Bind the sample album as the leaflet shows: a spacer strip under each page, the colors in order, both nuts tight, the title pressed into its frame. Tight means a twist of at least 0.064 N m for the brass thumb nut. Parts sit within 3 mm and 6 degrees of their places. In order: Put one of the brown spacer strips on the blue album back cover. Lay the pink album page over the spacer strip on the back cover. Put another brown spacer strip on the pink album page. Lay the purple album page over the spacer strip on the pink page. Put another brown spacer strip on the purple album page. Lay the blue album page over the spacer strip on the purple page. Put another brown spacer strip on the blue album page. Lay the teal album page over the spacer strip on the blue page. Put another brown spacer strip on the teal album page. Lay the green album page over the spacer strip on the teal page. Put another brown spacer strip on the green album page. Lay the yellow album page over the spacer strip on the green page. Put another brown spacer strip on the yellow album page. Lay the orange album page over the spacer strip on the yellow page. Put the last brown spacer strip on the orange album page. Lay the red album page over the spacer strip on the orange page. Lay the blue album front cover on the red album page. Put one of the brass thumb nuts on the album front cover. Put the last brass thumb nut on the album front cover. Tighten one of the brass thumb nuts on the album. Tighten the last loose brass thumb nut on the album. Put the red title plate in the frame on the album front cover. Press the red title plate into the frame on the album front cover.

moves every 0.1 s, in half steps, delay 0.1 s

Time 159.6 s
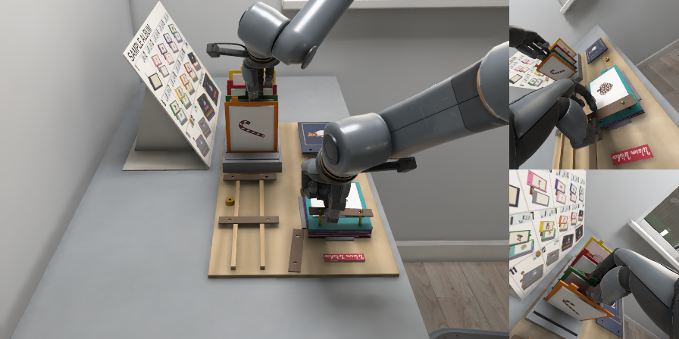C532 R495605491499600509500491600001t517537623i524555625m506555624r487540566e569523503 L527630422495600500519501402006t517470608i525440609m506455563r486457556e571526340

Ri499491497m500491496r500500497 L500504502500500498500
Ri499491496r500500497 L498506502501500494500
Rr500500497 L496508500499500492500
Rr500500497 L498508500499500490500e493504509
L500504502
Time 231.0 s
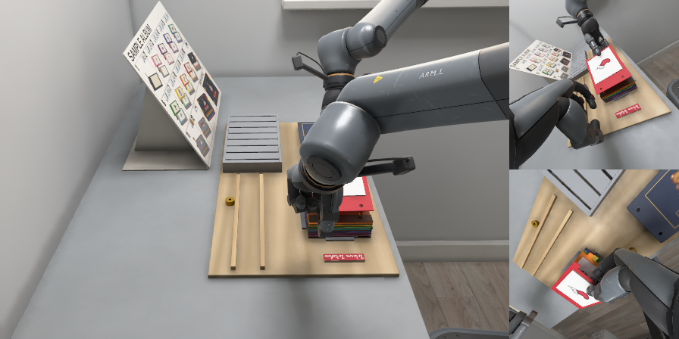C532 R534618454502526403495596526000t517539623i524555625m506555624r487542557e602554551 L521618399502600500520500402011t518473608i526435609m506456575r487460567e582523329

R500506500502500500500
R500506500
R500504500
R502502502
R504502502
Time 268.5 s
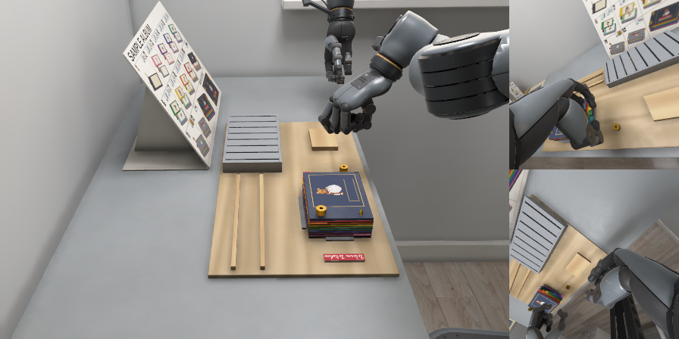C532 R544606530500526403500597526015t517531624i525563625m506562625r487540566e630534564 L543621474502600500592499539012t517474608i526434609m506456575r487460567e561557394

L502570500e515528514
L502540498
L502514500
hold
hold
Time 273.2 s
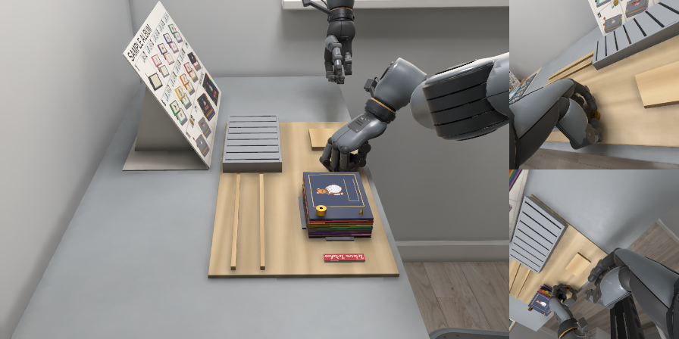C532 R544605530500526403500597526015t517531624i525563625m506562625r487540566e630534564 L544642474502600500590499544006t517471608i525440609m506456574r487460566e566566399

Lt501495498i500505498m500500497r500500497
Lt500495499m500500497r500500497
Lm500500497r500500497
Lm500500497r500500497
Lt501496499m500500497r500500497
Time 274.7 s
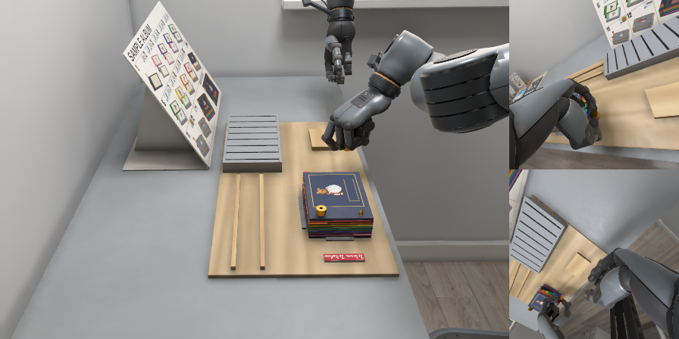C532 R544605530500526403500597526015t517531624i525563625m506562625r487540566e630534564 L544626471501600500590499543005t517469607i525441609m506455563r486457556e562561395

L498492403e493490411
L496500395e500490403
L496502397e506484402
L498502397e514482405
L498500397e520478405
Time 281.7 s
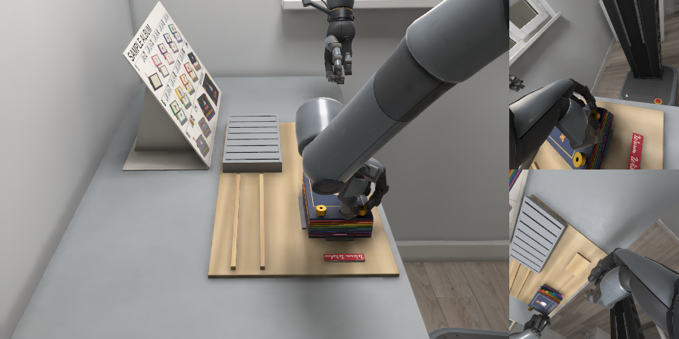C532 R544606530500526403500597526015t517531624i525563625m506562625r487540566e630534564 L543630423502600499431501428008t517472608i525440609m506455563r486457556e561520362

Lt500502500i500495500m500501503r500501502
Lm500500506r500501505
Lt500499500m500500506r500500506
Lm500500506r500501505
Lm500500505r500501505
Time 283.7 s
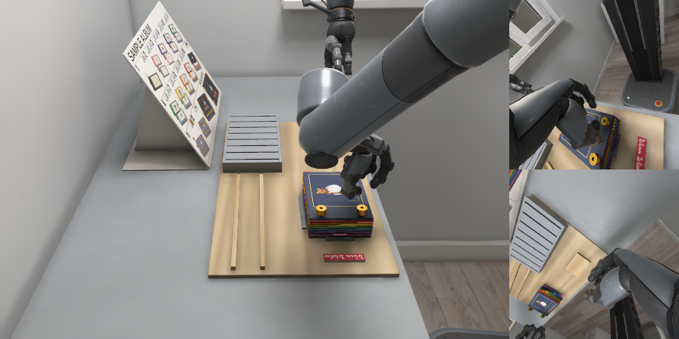C532 R544605530500526403500597526015t517531624i525563625m506562625r487540566e630534564 L543619423502600499431501428013t518474608i526434609m506456575r487460566e563515356

Lt499527515i502469515m500471543
Lt500535510i503469508m500448543
Li502476501m500447528
Lm500461508
Lt500505499m500481500
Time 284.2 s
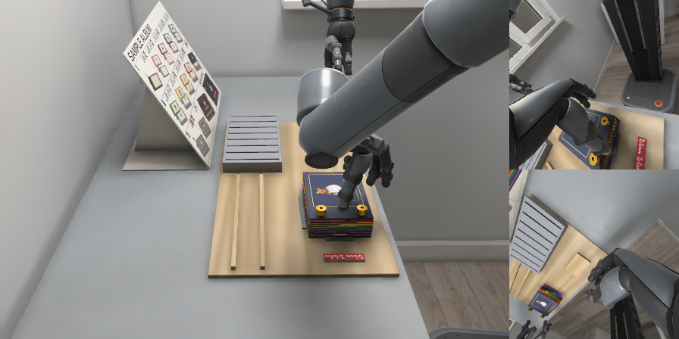C532 R544605530500526403500597526015t517531624i525563625m506562625r487540566e630534564 L543619423502600499431501428092t517510623i529396624m506406625r487460566e563515356

hold
hold
Lm500499500
Lt500497501i500502501m500502501
L500500500500488500500t500488502i499511502m500507501e506506484
L500500500500466500500t500483501i498516501m500513500
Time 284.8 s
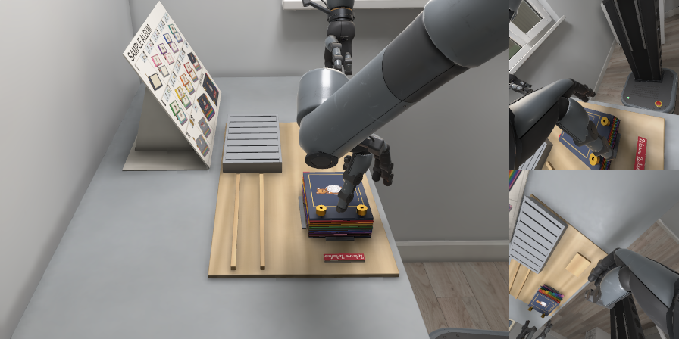C532 R544605530500526403500597526015t517531624i525563625m506562625r487540566e630534564 L543619423501600499432501427096t517511622i529395624m506394625r487460566e563515356

L500500498502444500500
L500500496502428500500t500490500i499509500m500511500
L502502496500418500500t500490500i499510500m500512500
L502502498500416500500t500486500i499512500m500512500
L500500500500416500500t500487500i499510500m500512500
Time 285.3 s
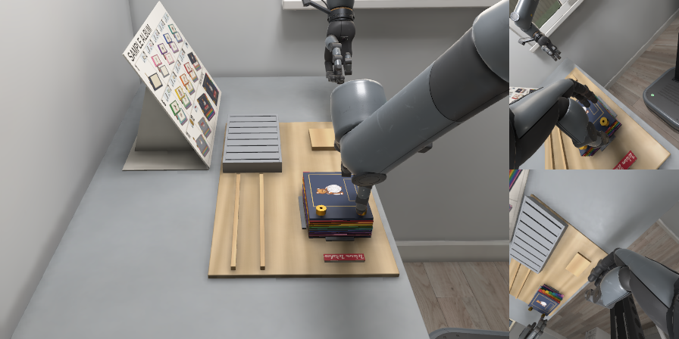C532 R544605530500526403500597526015t517531624i525563625m506562625r487540566e630534564 L543619423502600499485500401060t517491624i527415625m506413625r487460566e570514346

L500500500500414502500t500490500i499511500m500512500
L500500498502414502500t500491500i499512500m500512500
L502500498502414502500t500492500i499511500m500512500
L500502500500416500500t500493500i499506500m500505500e500508496
L500502500500416500500t500497500i500503500m500505500e497538488
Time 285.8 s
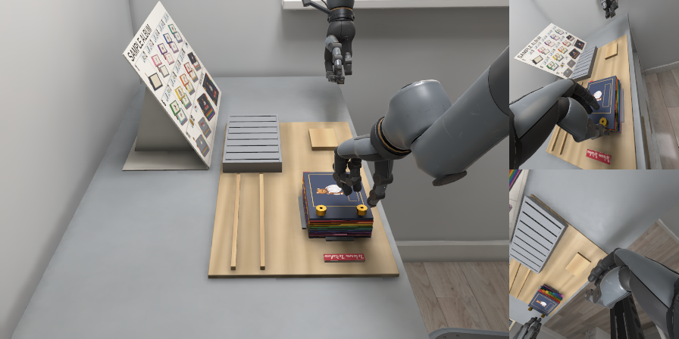C532 R544605530500526403500597526015t517531624i525563625m506562625r487540566e630534564 L543619423502600501561500421027t517475624i525432625m506431625r487460566e574510341

L502504498498416500500t500500499i500502500m500501500e491554489
L502502498498416502500t500496499i500504499m500504499r500500499
L502504498500414502500t500499500i500501500m500502500r500500501
L502502500500416502500t500497500i500501500r500500499e459524552
L502502502498416500500t501494499i500502499m500503499r500500497
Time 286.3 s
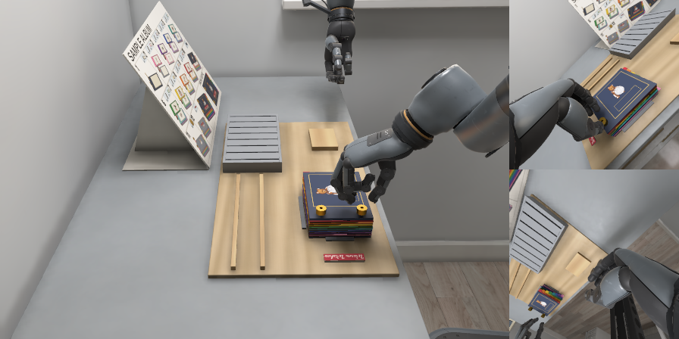C532 R544605530500526403500597526015t517531624i525563625m506562625r487540566e630534564 L543620422502600501599498488020t517472623i525436625m506435624r487460567e571520342

L500502502498414500500t500501500i500499500m500499500r500499500
L502508502498426500500m500499500r500500501e468528557
L502514502498444502500
L502514502498466502500
L502508500500486500500
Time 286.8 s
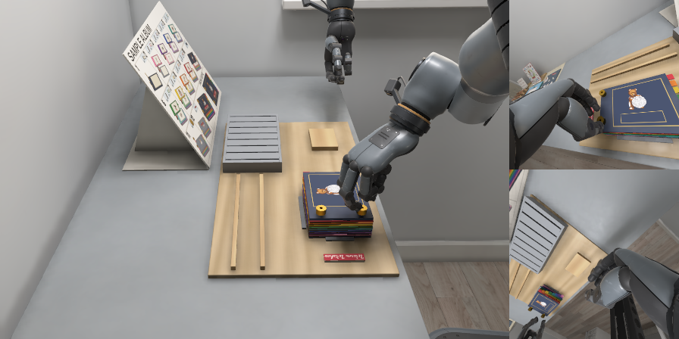C532 R544606530500526403500597526015t517531624i525563625m506562625r487540566e630534564 L543622422501600500586499550021t517472623i525435625m506434624r487460566e562527356

hold
hold
hold
hold
hold
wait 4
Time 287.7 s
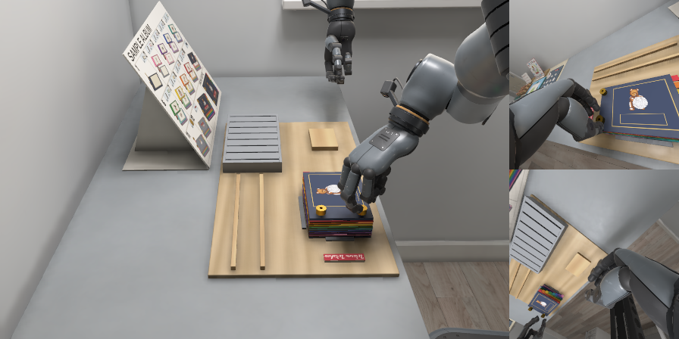C532 R544605530500526403500597526015t517531624i525563625m506562625r487540566e630534564 L543623422501600500585499553021t517472623i525435625m506434624r487460566e561529358

hold
L500504500
L500508500
L500510500
L500510500
L502510500
L502510500
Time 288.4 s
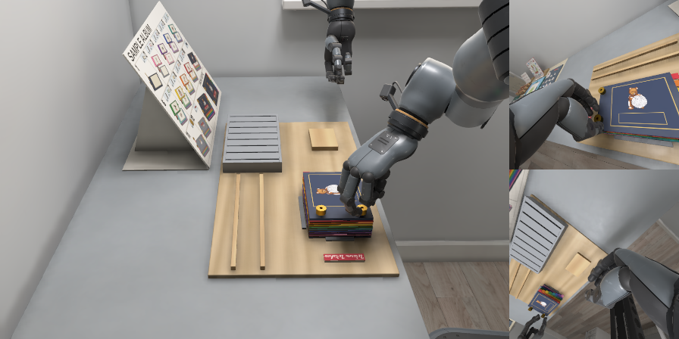C532 R544605530500526403500597526015t517531624i525563625m506562625r487540566e630534564 L543625422501600500585499553021t517472623i525435625m506434624r487460566e561530358

hold
L500504500
hold
L500502500
L500502500
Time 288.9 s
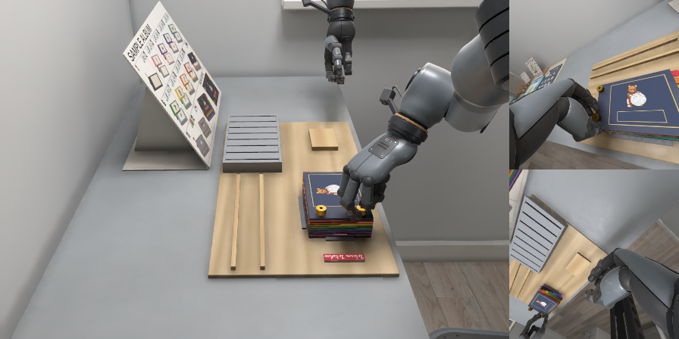C532 R544605530500526403500597526015t517531624i525563625m506562625r487540566e630534564 L543626422501600500585499553021t517472623i525435625m506434624r487460566e561531359

L500504500
hold
L500502500
L500502500
L500504500
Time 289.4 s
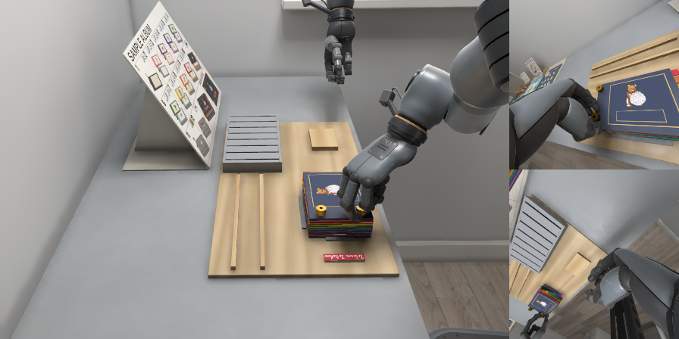C532 R544605530500526403500597526015t517531624i525563625m506562625r487540566e630534564 L543627422501600500585499553021t517472623i525435625m506434624r487460566e560532359

L500500500
Lt500500501
hold
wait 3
L500498498t500500499
L500496498t500495499i500503500m500502500
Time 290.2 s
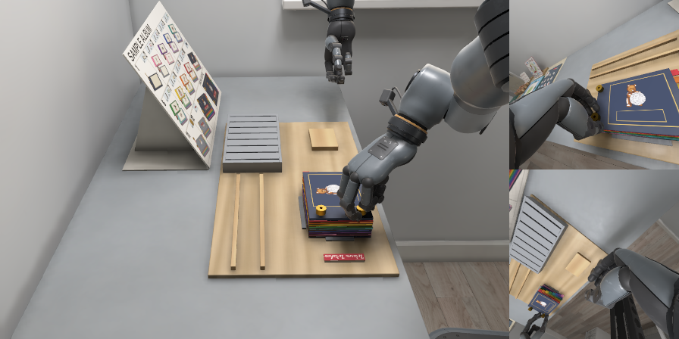C532 R544605530500526403500597526015t517531624i525563625m506562625r487540566e630534564 L543627423501600500585499553021t517472624i525435625m506434624r487460566e560532359

Lt500494500i499505500m500505500
Lt500496500i499506500
Lt500501500i499506500m500505500
Li499506500m500505500
Li500501499m500505500
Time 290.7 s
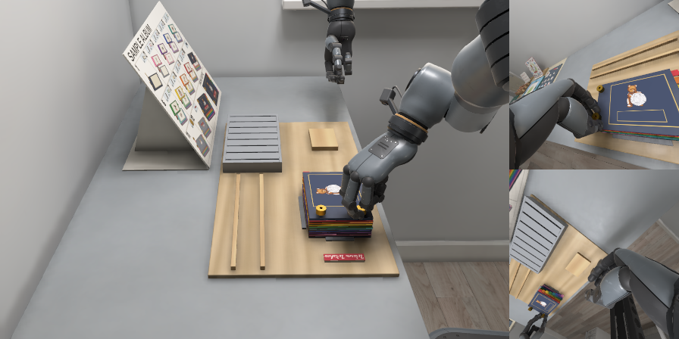C532 R544605530500526403500597526015t517531624i525563625m506562625r487540566e630534564 L543626422501600500585499553013t517469624i525439625m506439624r487460566e561531358

Lm500505500
Lt501495499i500504498m500501499
Lt501491498i499507499m500502498r500500498
Lr500500497
hold
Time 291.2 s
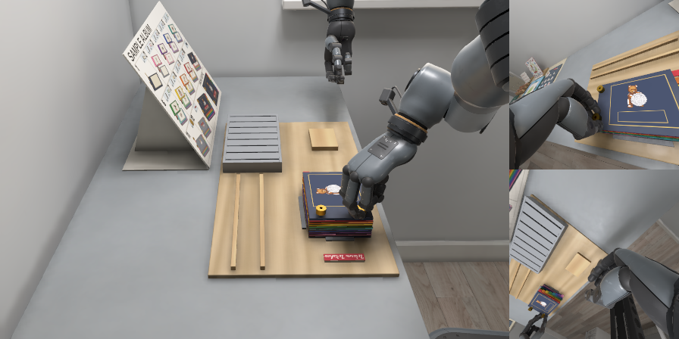C532 R544605530500526403500597526015t517531624i525563625m506562625r487540566e630534564 L543626422501600500585499553011t517469623i525441625m506442625r487460566e561531358

Lr500500497
Lr500500497
hold
Lr500500497
hold
L502500500500504500500
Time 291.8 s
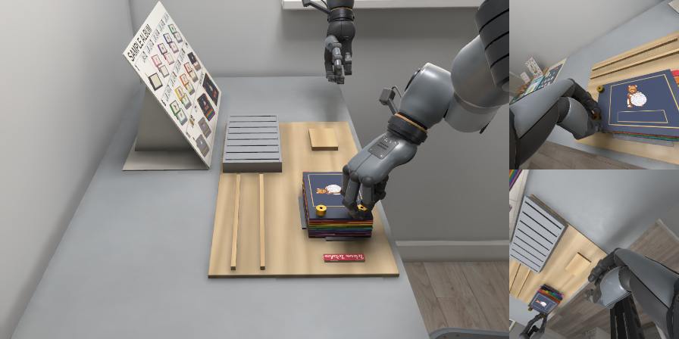C532 R544605530500526403500597526015t517531624i525563625m506562625r487540566e630534564 L543626422501600500585499553010t517469623i524442625m506442624r487460560e561531358

L502500500500520500500r500499498
L502500502500542500500
L502500500500566500500t501492498i499507497m500503499e518470462
L502500500500586500500t501491498i499508497r500499499
L502500500500596500500m500504498r500499499
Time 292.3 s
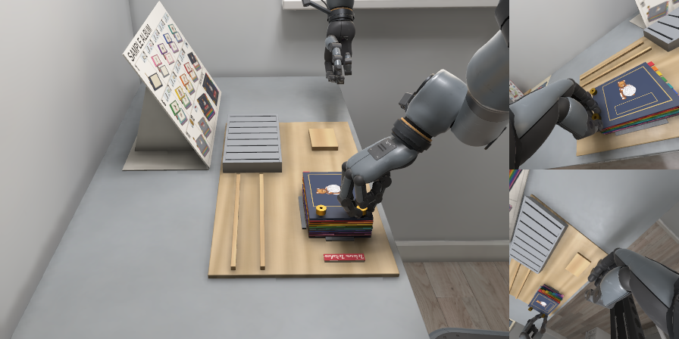C532 R544605530500526403500597526015t517531624i525563625m506562625r487540566e630534564 L543626422501600500598499517010t516468623i524442625m506442624r487459558e563528353

L502500500500598500500e546484426
L502500498500598498500r500499499e549494431
L500500498500598498500
L500498498502598500500
L500498498502596498500
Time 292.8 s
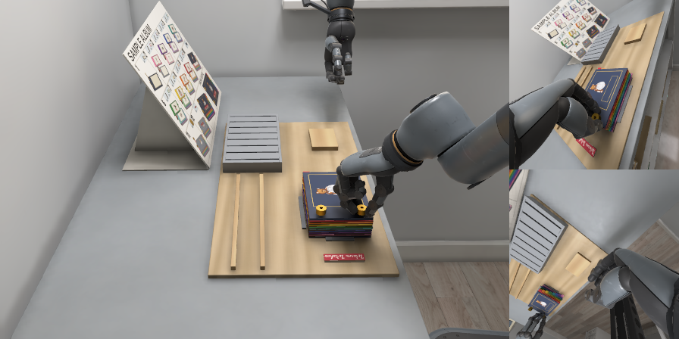C532 R544605530500526403500597526015t517531624i525563625m506562625r487540566e630534564 L543626423501600499574499433010t516468623i524442625m506442624r486457557e573523338

L498498500502596498500
L498498500502598498500
L498498498500598500500e469484549
L498498500500596500500m500503499e467506547
L498500500500596500500e468530541
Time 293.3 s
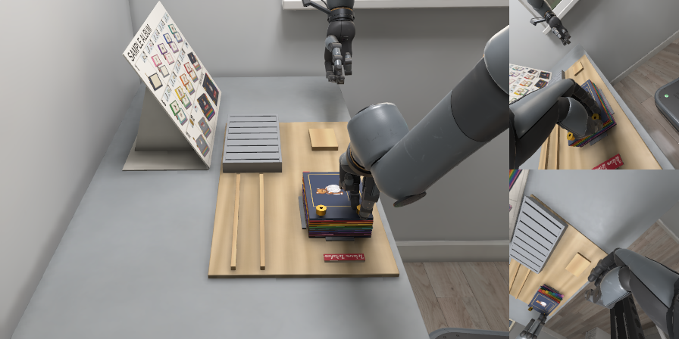C532 R544606530500526403500597526015t517531624i525563625m506562625r487540566e630534564 L543626423501600500492501400010t516468624i524442625m506442624r486457557e570516344

L498500500498598500500e467534545
L498500500498598500500
L498500502498596498500
L498500502498596498500
L498500502500596500500e474510584
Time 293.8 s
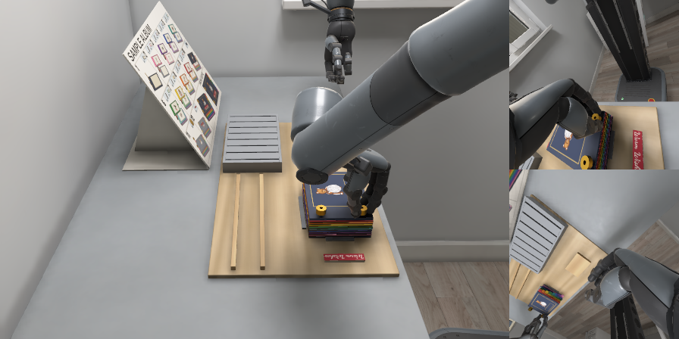C532 R544606530500526403500597526015t517531624i525563625m506562625r487540566e630534564 L543626422502600500416502446010t516469624i524442625m506442624r486457557e561523358

L498500504500596500500
L498500504500594502500e485514569
L498500504500576502500
L498500504498554500500t501492498i500506498m500501500
L498498504498530500500t500497499i500502499
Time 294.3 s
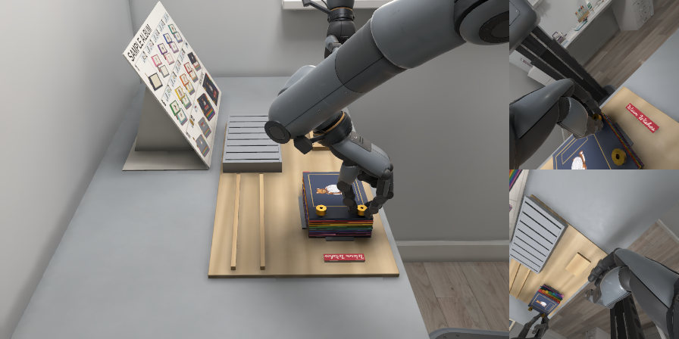C532 R544605530500526403500597526015t517531624i525563625m506562625r487540566e630534564 L543626422502600500403502523010t516469624i524442625m506442624r486457557e557525375

Lt500501500i500499500m500499500
Lt500502500i500499500
Lt500502500i500499500m500498500
Lt500503500i500498500m500497500
Lt500504500i501495500m500494500r500501502
Lt500502500i501493499r500501505
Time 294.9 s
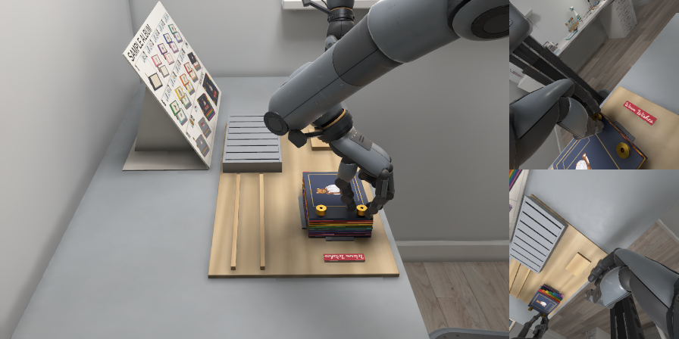C532 R544605530500526403500597526015t517531624i525563625m506562625r487540566e630534564 L543626422502600500405502531015t516471624i525439625m506440625r486457557e557525379

Li500495499r500503506
Lt500499500i500498500r500502506
Li500501500r500501505
Lr500500504
hold
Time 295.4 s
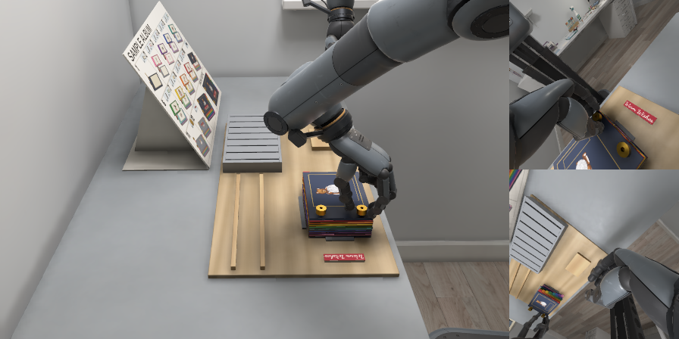C532 R544605530500526403500597526015t517531624i525563625m506562625r487540566e630534564 L543626422502600500405502531022t516473624i525433625m506435625r487460564e556525379

hold
hold
hold
L502500498500480500500
L502500498500456502500
L500500498502432502500
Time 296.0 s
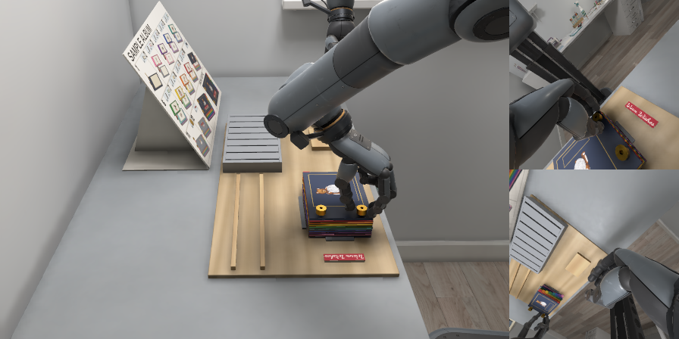C532 R544606530500526403500597526015t517531624i525563625m506562625r487540566e630534564 L543626422502600499402502521021t516472624i525434625m506435625r487460566e557525378

L498500498502414500500
L500502498500404498500
L500500500500402500500
L502500500502402500500e530484421
L502498500502402500500
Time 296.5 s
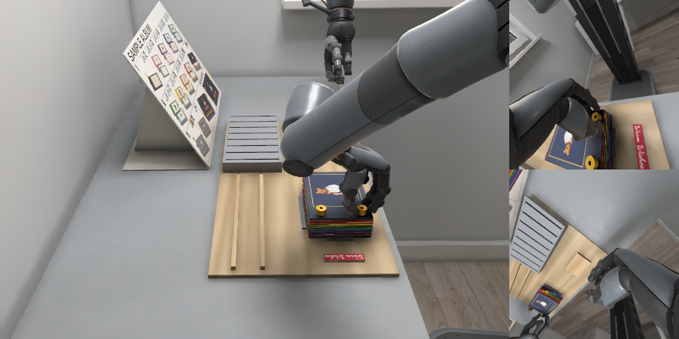C532 R544605530500526403500597526015t517531624i525563625m506562625r487540566e630534564 L543626422501600499418501443021t516472624i525434625m506434625r487460566e560526360

L500498500502402500500
L500498498502402500500
L500500498502402500500
L502500500502402500500
L502498502500402502500
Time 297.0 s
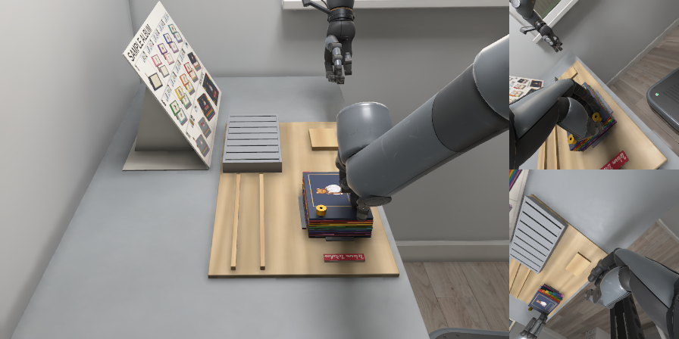C532 R544605530500526403500597526015t517531624i525563625m506562625r487540566e630534564 L543626422502600500496500400021t516472624i525434625m506434625r487460566e570521343

L502498502500402502500
L500500502502404502500
L500500502502404502500e498510500
L500500500500402502500e500552484
L502502496498402500500t501499500e493572493
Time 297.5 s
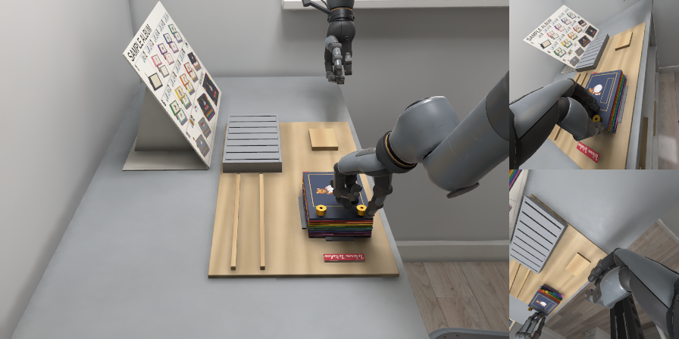C532 R544606530500526403500597526015t517531624i525563625m506562625r487540566e630534564 L543626423502600502576500435022t516473624i525434625m506434625r487460566e572517341

L504502496498402500500
L502502500498402500500
L500500504498402500500e457538566
L502500502498406502500t500497500i500503500m500503500
L502498502498424502500t500495500i500505500m500505500
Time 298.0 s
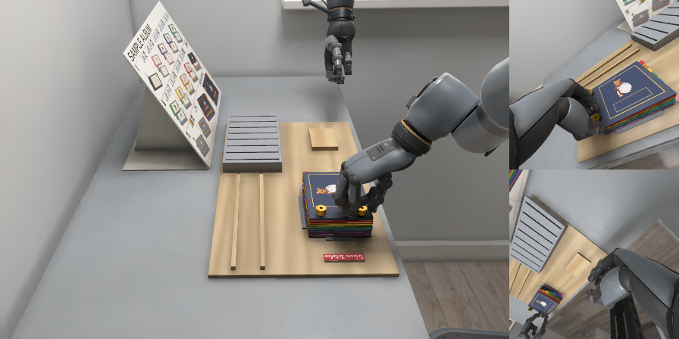C532 R544605530500526403500597526015t517531624i525563625m506562625r487540566e630534564 L543626422502600501598498521021t517472624i525434625m506434625r487460566e566531347

L502500500498444500500t500495500m500505500e482526540
L500500500498470500500t500495500i500505500m500505500
Lt500500499i500505500m500505500
Li500501500m500505500
Lt500496499i500502499m500501499
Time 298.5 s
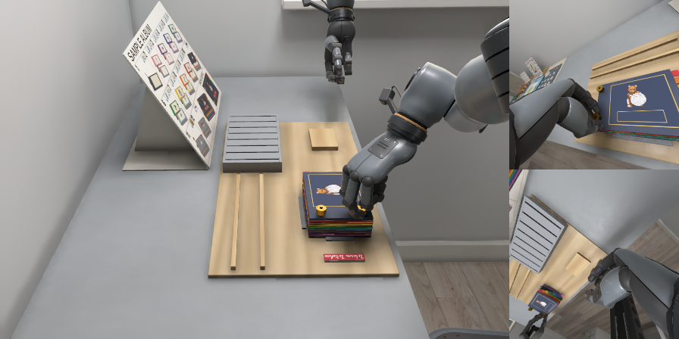C532 R544606530500526403500597526015t517531624i525563625m506562625r487540566e630534564 L543626422502600500585499553012t517469624i525440625m506441625r487460566e562537355

L502500500500500500500t501490498i500502498m500501498r500500499
Lt501488498i500504499m500502498r500500497
Lt501490498
Lr500500497
L498500500500508500500m500504499r500500497
L500500500500528500500i500505498
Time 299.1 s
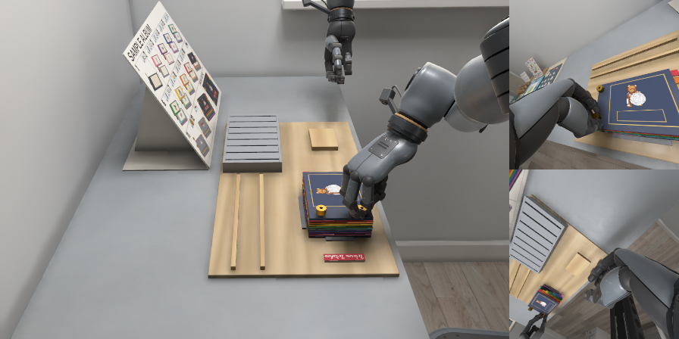C532 R544605530500526403500597526015t517531624i525563625m506562625r487540566e630534564 L543626423502600500585499553010t517467624i525440625m506441624r487460563e562537355

L502500500500552500500m500504498r500500497
L500500500500576500500t501490497r500500497e523464452
L500500500500592500500
L500500498502596500500t501489497i500505499r500499498e540458438
L498498498502596500500m500505499r500499498
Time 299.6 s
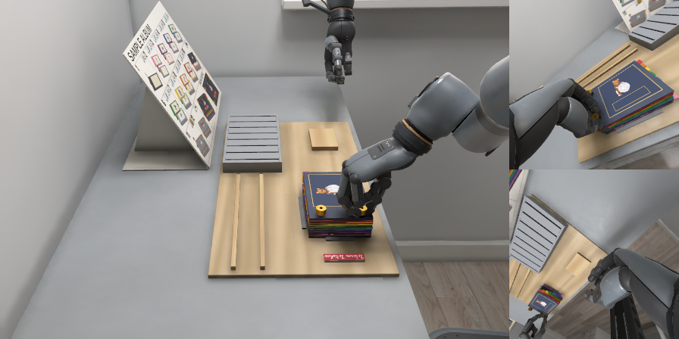C532 R544605530500526403500597526015t517531624i525563625m506562625r487540566e630534564 L543626423502600499600498501010t517467624i525441624m506441624r487460559e567531346

L498498500500596500500
L498500500500596500500m500505498r500499499e527466471
L498500500502598500500
L498498500502598498500
L498498500500596498500
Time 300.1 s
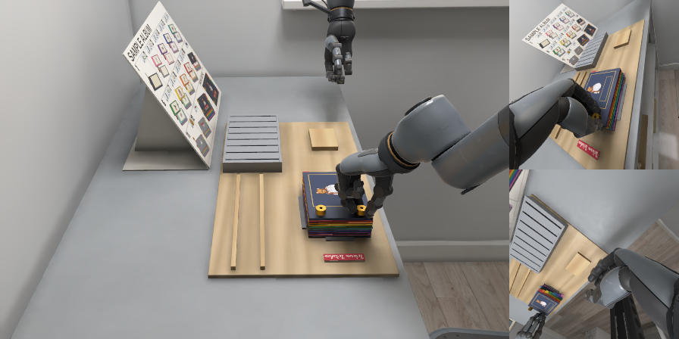C532 R544605530500526403500597526015t517531624i525563625m506562625r487540566e630534564 L543626422501600500563499422009t517467624i525441625m506442624r487458557e575521337

L498500500500596498500
L498500500500596498500e467490551
L498498502500598498500e467514545
L500500502500598500500e468540539
L498500502500596500500
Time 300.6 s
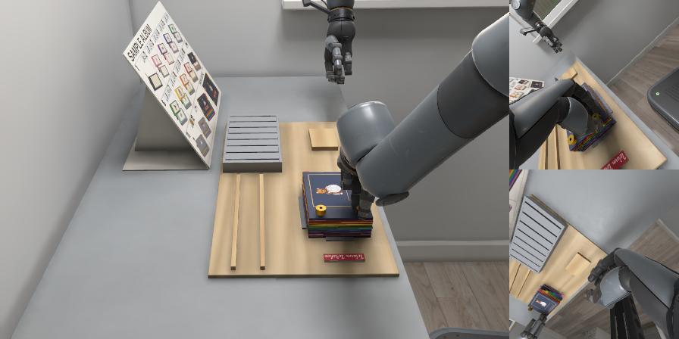C532 R544606530500526403500597526015t517531624i525563625m506562625r487540566e630534564 L543626422501600500478501403009t517467624i525441625m506442624r487458557e568517347

L498500502498596498500
L500500502498596500500
L500500502498596500500
L500500502498596500500
L500500502498596500500
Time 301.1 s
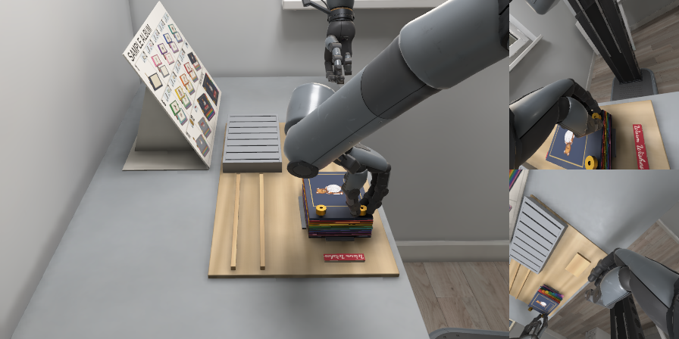C532 R544606530500526403501597526015t517531624i525563625m506562625r487540566e630534564 L543626422501600500409501458009t517467624i525441625m506441624r487458557e560523363

L502500502498586500500t500494498i500503499m500503499
L502500502498568500500t500499500i500501500m500501500
Lt500501500i500499500m500499500
L502500500500488500500t500501500i500498500m500498500
L500500500500448500500t500501500i500497500m500497500
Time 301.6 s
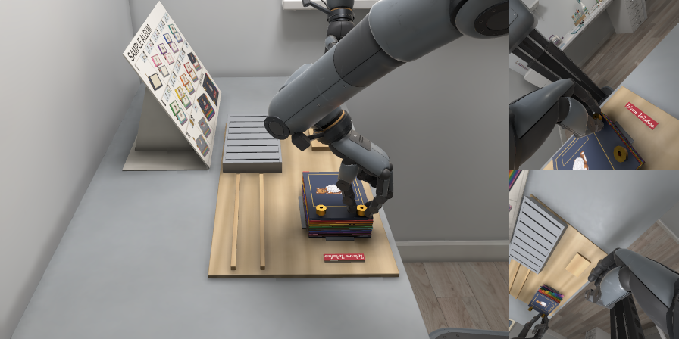C532 R544606530500526403500597526015t517531624i525563625m506562625r487540566e630534564 L543626422501600500403501523011t517469624i525440625m506441625r487458557e557524378

L500500500500418500500t500502500i500497500m500496500
L500500500502400500500t500504500i500495500m500495500r500501503
L502500498502394500500t500503500r500501505e525490412
L502498500502392500500i500498500r500502506
L500498500502392500500r500501506
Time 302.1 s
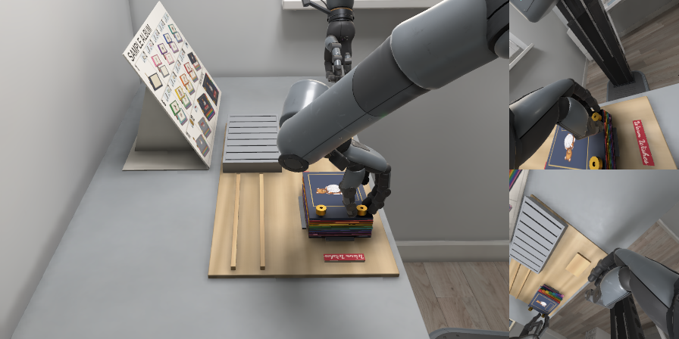C532 R544606530500526403501597526015t517531624i525563625m506562625r487540566e630534564 L543627422501600499413501452021t517472624i525435625m506435625r487459559e560524361

L500498500502392500500r500500505
L500498500502392500500
L500498500502392500500
L500498500502392500500
L500498502502392500500
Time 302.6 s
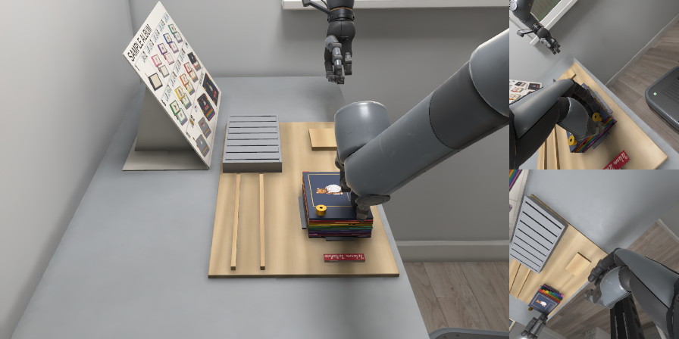C532 R544605530500526403500597526015t517531624i525563625m506562625r487540566e630534564 L543626422502600500493500400021t517473624i525434625m506435625r487459566e570520342

L500498502500394502500
L500500502500392502500e503510492
L502500502500392502500e502554480
L504502496500392500500t500499499
L502500496500392502500
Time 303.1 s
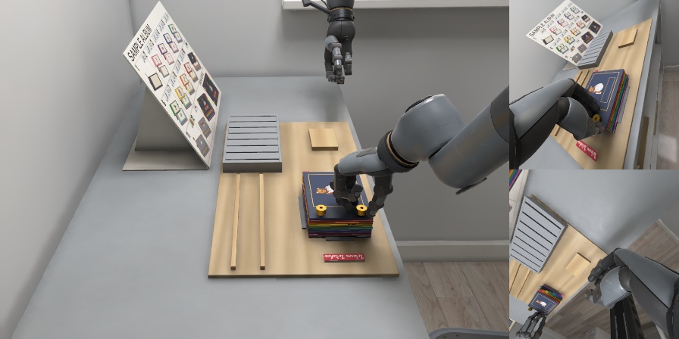C532 R544606530500526403500597526015t517531624i525563625m506562625r487540566e630534564 L543626423502600501580499440022t517473624i525434625m506435625r487459566e573521339

L502500500498392502500e456546554
L502500502498392500500
L502500502498404500500t500496500i499506500m500505500e463540565
L502500500498424500500
L502498500498450502500i499507499m500505500
